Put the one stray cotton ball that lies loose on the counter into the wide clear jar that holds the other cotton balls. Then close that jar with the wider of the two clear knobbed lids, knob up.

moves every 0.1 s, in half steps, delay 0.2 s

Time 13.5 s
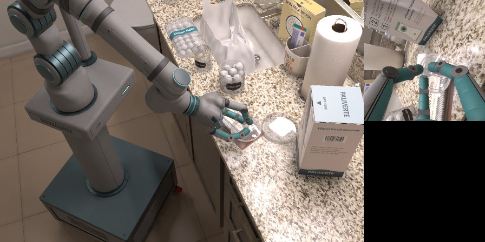C552 R530731431583556506444583496016t500487677i518509679m482509678e402627469

R493474600501482498500e462496529
R492476602501482498500
R490476603502482497500
R492478602502482497500
R491478599500484497500
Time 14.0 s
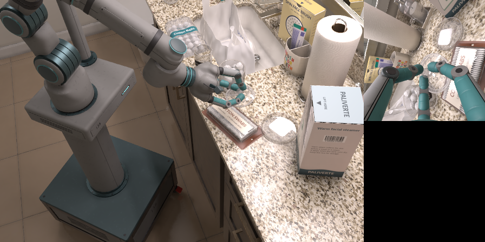C552 R527725459582554519448584489016t500487677i518509679m482509678e391625478

R492480597500484497500t500506497i485495492
R492486590501482498500
R493496579503484500500
R496508554501488498500
R498518530501490498500
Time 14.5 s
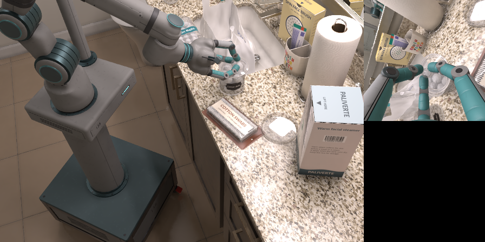C552 R525720486580552531452586481016t500487677i517509679m482509678e384623481

R499514512
hold
hold
hold
hold
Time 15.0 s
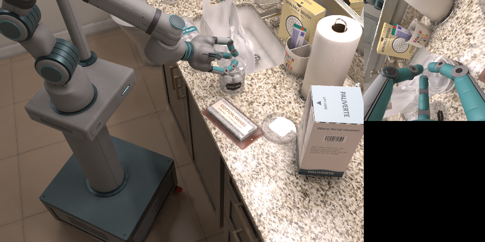C552 R524722492578551535454586479016t500487677i517509679m482509679e385624481

R498504499499500502500
R498508499498500503500
R500510500498500506500m515495492
R501510498
R501510498499500502500
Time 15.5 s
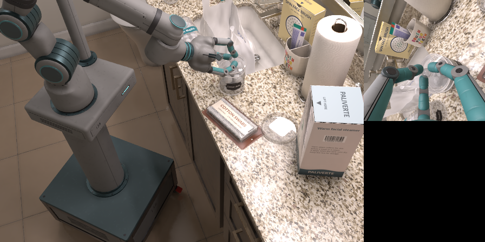C552 R524724492577553535452585478016t500487677i517509679m482509679e385624481

R498508499
R497506500
R496504499
R497502498
R498502499498500503500
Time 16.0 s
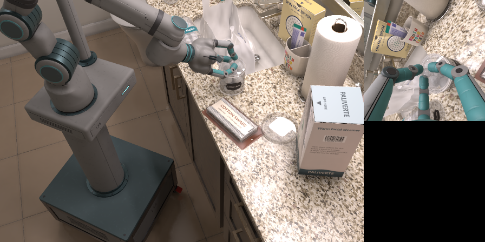C552 R524726492577554535451584478016t500487677i518509679m482509678e387624481

R500504500497500508500
R503506502496500509500
R504506501497500508500
R503504502498500506500
R503504502497500505500
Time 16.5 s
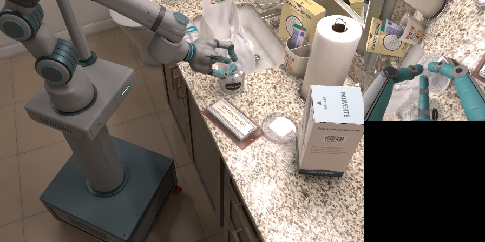C552 R524727491574559534447581476016t500487677i518509679m482509678e388623481

hold
R500502500
hold
hold
Rt500503499i492497497m508498497
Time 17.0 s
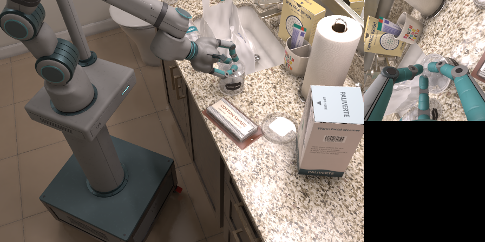C552 R524728492572561533445579475016t500487677i518509678m482509678e389622481

Rt500499500i499500500m501500500
Rt500498500i502501500m498501500
Rt500496500i503502500m496502500
Rt500487500i508506499m491506499
Rt500485501i508507500m492507500
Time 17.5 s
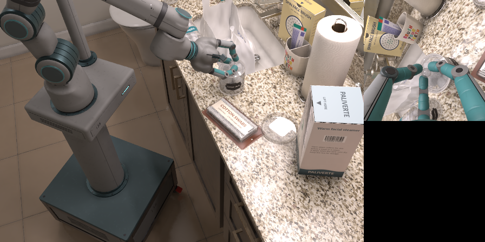C552 R524728492572561533445579475019t500485678i519509679m480509679e389622481

Ri505504500m497504500
Rt500496501i502503501m499503501
R494494498
R483482493m500502501
R470462486m500501501
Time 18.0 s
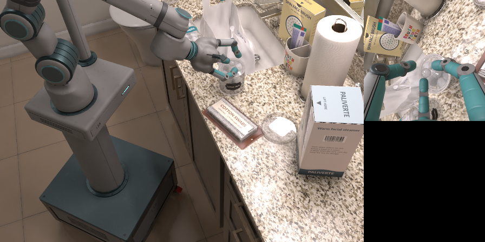C552 R524728492572561533445579474039t500470679i526514678m474514678e389622481

R461442482
R456432479m501499500
R453426476
R459432481
R472450488
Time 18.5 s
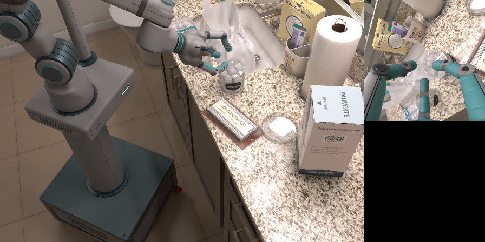C552 R515714487572561533445580475040t500471679i526515679m474515679e375620483

R483472493
hold
hold
hold
hold
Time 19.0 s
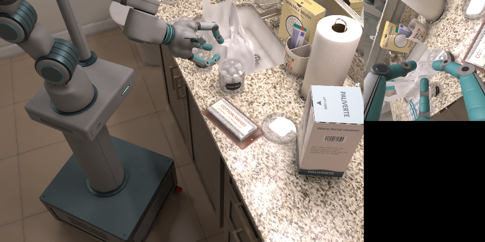C552 R509705485572561533445579474039t500471679i526515679m475515679e363621484

hold
hold
hold
hold
hold
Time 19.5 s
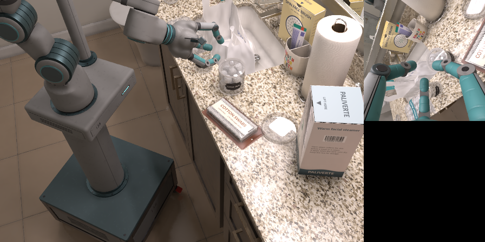C552 R509705485572561533445579474039t500471679i526515679m475515679e363621484

hold
hold
hold
hold
hold
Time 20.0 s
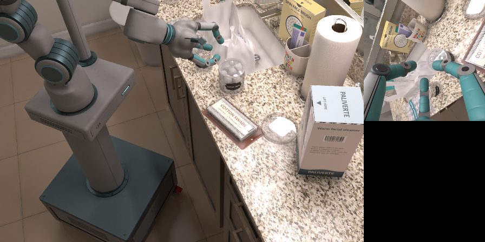C552 R509705485572561533445579474039t500471679i526515679m475515679e363621484

hold
hold
hold
hold
hold
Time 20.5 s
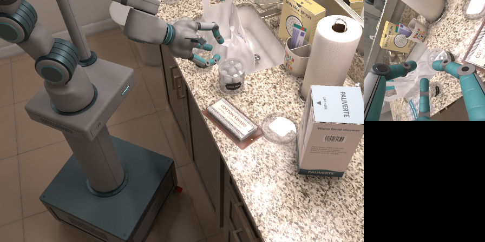C552 R509705485572561533445579474039t500471679i526515679m475515679e363621484

done
